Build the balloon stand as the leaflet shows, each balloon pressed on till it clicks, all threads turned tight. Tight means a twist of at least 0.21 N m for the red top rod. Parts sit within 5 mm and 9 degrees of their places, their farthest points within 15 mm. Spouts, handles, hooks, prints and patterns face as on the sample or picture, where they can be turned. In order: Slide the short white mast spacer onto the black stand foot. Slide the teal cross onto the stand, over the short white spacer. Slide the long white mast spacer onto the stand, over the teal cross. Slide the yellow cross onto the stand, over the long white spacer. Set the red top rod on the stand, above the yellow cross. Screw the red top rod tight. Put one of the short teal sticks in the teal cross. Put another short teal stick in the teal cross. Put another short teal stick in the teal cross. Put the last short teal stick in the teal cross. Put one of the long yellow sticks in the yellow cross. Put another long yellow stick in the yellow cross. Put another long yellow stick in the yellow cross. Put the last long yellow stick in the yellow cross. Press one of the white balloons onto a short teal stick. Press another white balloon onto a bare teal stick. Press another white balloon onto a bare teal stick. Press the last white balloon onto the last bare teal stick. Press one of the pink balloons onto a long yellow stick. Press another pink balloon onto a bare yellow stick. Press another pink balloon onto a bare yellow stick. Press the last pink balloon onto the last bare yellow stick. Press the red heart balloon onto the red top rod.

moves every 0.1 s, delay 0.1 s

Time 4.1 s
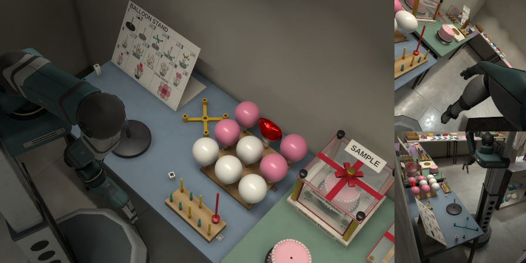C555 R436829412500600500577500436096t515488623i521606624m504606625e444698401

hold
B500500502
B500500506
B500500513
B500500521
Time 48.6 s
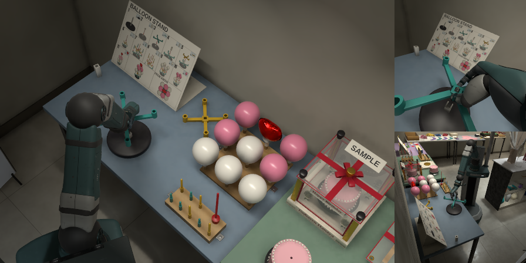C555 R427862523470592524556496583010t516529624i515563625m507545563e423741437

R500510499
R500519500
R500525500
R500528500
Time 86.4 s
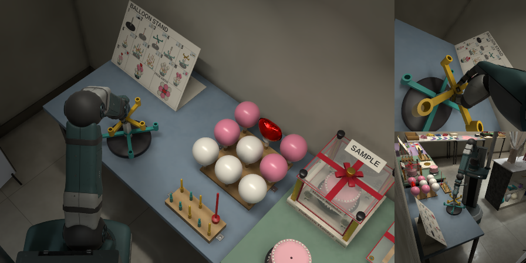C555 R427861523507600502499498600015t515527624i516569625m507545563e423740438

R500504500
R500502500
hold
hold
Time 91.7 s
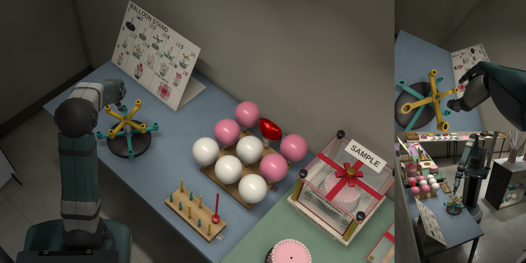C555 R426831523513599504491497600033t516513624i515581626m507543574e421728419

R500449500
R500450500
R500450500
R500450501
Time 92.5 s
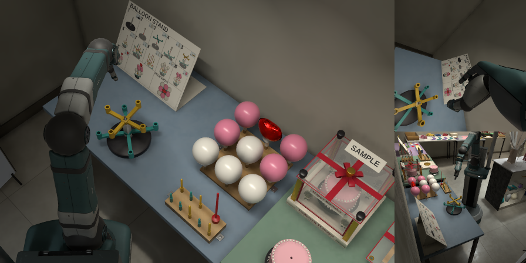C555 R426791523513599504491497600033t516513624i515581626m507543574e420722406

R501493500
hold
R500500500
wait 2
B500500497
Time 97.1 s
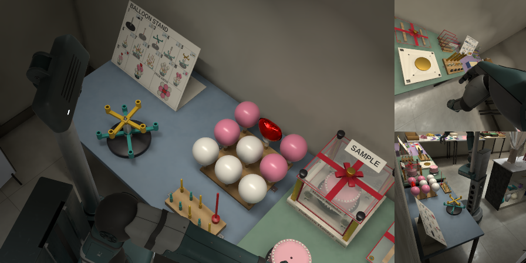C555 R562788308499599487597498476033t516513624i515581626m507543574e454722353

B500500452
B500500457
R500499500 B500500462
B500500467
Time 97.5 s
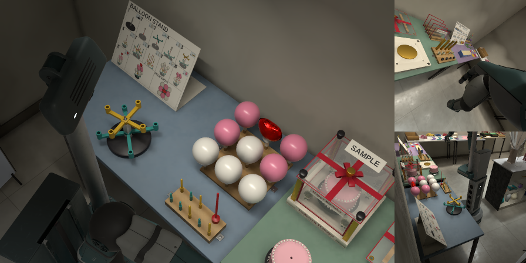C555 R553788289497599487593497463033t516513624i515581626m507543574e452722349

R500500501 B500500471
B500500477
B500500482
B500500488
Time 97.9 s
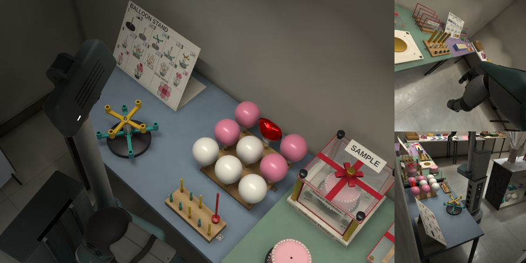C555 R547788280497599487590497456033t516513624i515581626m507543574e450722347

R500500500 B500500493
B498500498
B492500500
B481500502
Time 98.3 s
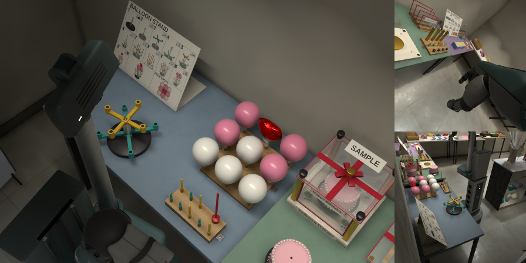C555 R545788279496599487589498455033t516513624i515581626m507543574e449722347

B469500502
B458500503
B450500504
B443500504
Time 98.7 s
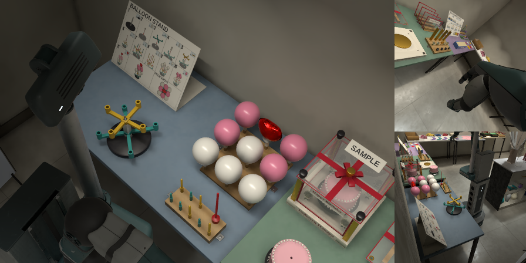C555 R531788288496599487590498456033t516513624i515581626m507543574e435722356

B438500504
B434500504
B433500505
B434500504
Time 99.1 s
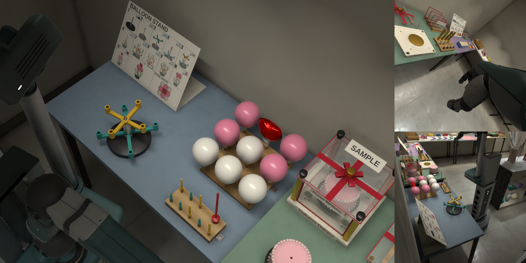C555 R508788304497599487590497457033t516513624i515581626m507543574e411722370

B437500504
B442500504
B449500504
B458500503
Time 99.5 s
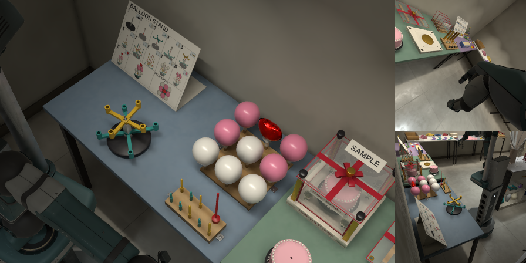C555 R487788318497599487591497458033t516513624i515581626m507543574e389722383

B468500502
B479500501
B490500501
B498500506
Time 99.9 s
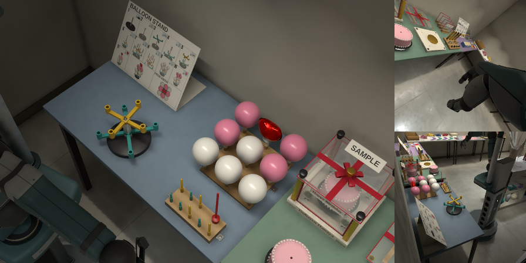C555 R479788324497599487591497458033t516513624i515581626m507543574e380722388

B501500517
B500500532
R500499502 B500500546
B500500558
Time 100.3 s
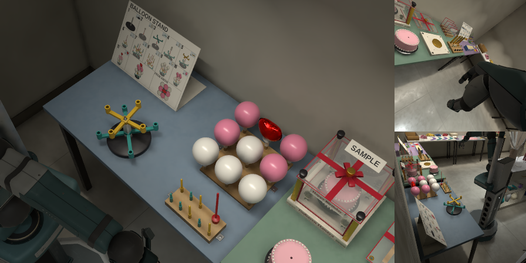C555 R486788335498599487594497467033t516513624i515581626m507543574e382722391

B500500566
B500500571
R499499501 B500500573
R500500501 B500500572
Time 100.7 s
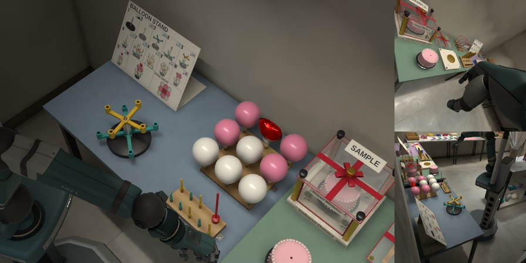C555 R498788366501599487599497487033t516513624i515581626m507543574e385722398

B500500567
B500500558
B500500547
R500500499 B499500535
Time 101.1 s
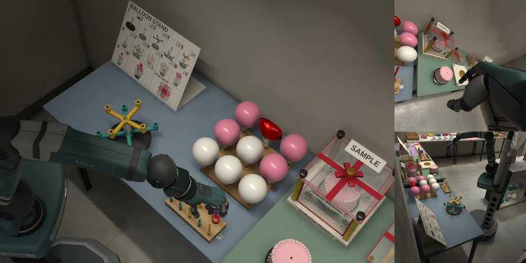C555 R503788393503599487600497505033t516513624i515581626m507543574e386722405

B499500521
hold
R500500499
hold
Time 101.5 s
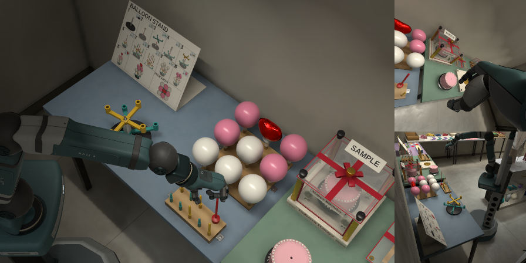C555 R503788398504599487600497508033t516513624i515581626m507543574e386722406

hold
hold
hold
R501505503502502499500t499503500i500496500
R502511508504504499500t499512500i500488500
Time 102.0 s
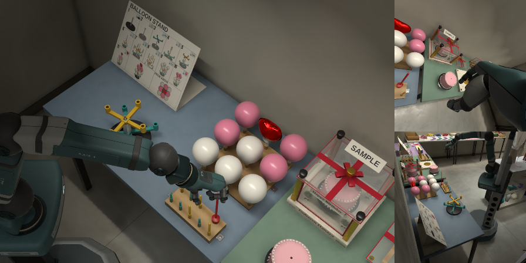C555 R504788398504599487600497508033t515514624i515580626m507543574e386722406

R503521515508507498500t500512500i500488500
R505529520511510497500t500501500i500498500
R506533524513511496500t501505499i501494499m500500499
R506534525514512496500t500504500i500497500m499500500
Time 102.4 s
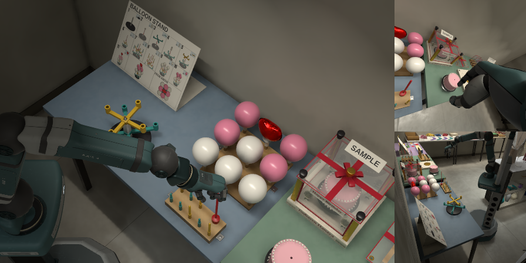C555 R505798406506600500600494495020t515522625i515571626m507543574e389723407

R505535525514512496500t501504499i501494499
R505535525514511497500t500509498i501489497m500500497
R506535525514511497500t500502500i500497500m500500501
R506535525515511497500t500506499i500495499m500500499
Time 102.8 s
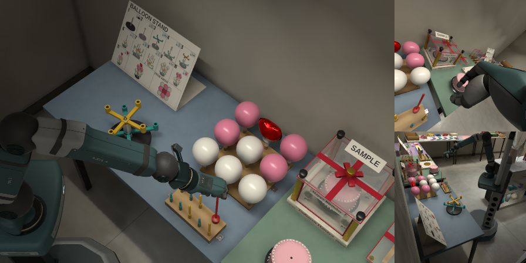C555 R508813417513597519597492477007t515530623i516561624m506543572e395725409

R505537525515511497500t500496501i499506501m500500502
R504539524514510498500i499505501
R504541519512508498500
R503543514508505499500
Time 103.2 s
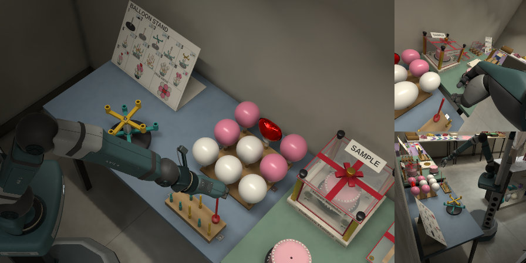C555 R510829428520591537592495461012t515528624i515566625m506543574e405730411

R501543507504503499500
R500543503
R500542500
R500543500500500500500
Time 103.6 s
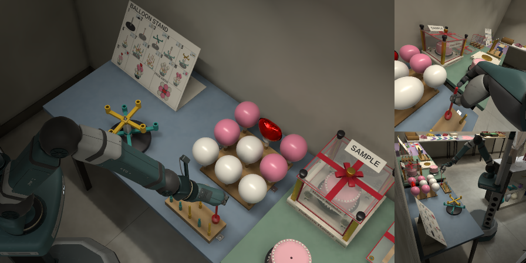C555 R511848431523588541590497457013t515527624i515566625m506543574e416738413

R500543500
R500542500
R500541499
R500539499
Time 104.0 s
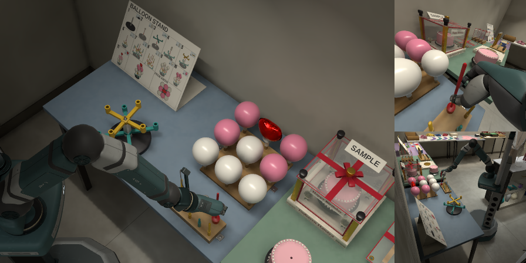C555 R511866431523588541590497457013t515527624i515566625m506543574e427749414

R500530499
R499519499
R499508499
R500503500
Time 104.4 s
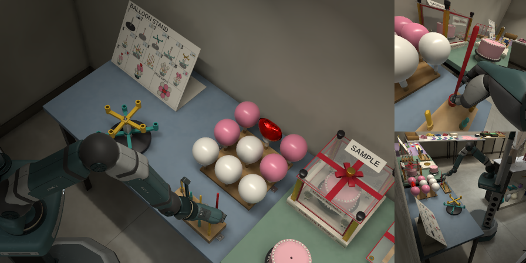C555 R511878431523588541590497457013t515527624i515566625m506543574e432755415

R501500500
hold
Rt500505500i500495500
R499499500
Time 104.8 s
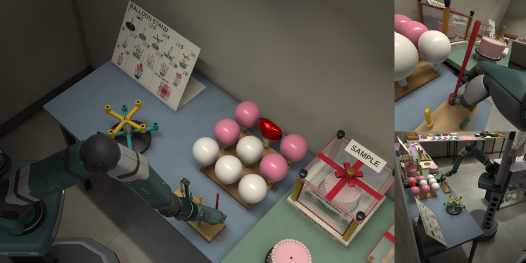C555 R511878431523588541590497457012t515528624i515565626m506543574e433755415

R499499501i501494500
Rt500504500i501494500
Ri501495500
Rt499503500i500494500
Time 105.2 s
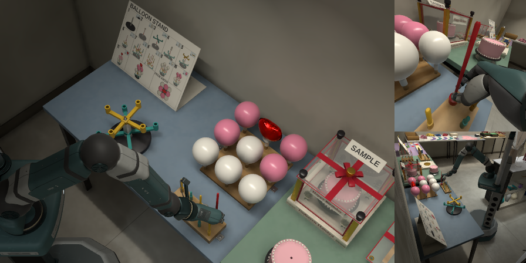C555 R511878431523588541590497457002t516533624i516558626m506543574e432755415

Rt499504500i500494500
Rt500504500i501494499
Rt500501500i500497499
Rt501504499i501494498m500500499
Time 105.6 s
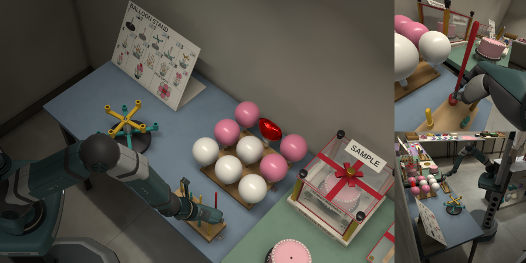C555 R511878431523588541590497457000t515535625i516554626m506543574e432755415

Rt501508497i502491497m500500497
Rt501509497i502489496
Rt501510497m500500497
Rm500500497
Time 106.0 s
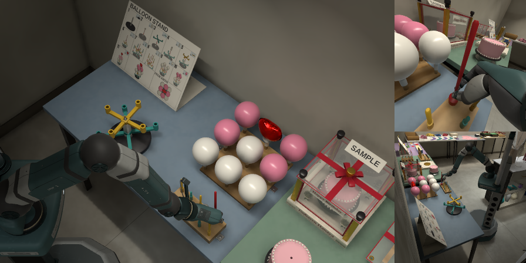C555 R511878431523588541590497457000t515535624i517553626m506543571e432755415

Rm500500497
Rt501509497m500500497
hold
Rm500500497
R500499500
R500495500m500500497
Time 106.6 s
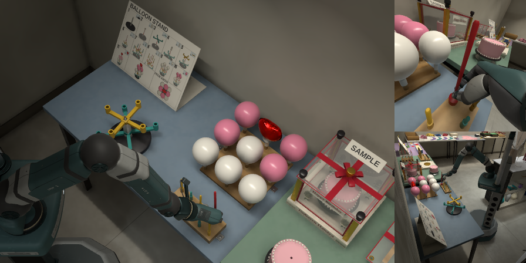C555 R511878431523588541590497457000t515535624i517553626m506543566e432755415

R500490500
R499483500
R499478501m500501499
R497470503500499500500
